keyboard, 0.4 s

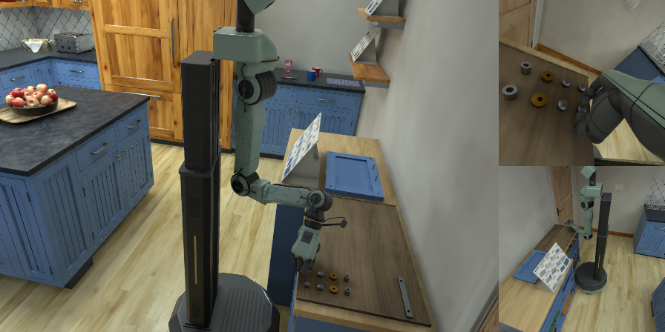R 257 902 883, 6 100 -3, -52 0 -85, 5, tips 23 38 128, 24 72 130, 8 52 80, -13 49 71. Base. Camera 912, 3 48 88, 100 -6 0

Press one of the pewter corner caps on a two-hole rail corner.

> d33 r38 w35 q1 x5 middle 0 1 -2 ring 0 1 -3
